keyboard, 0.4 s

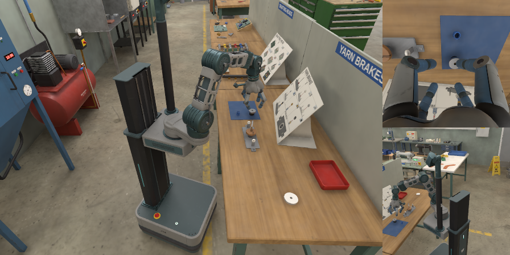R 334 716 1151, 14 99 4, 73 -13 67, 67, tips 0 -43 157, 44 0 157, 0 43 157, -43 0 158. Base. Camera 827, -3 61 79, 100 4 0

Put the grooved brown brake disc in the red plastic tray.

> a21 r37 s82 i1 l7
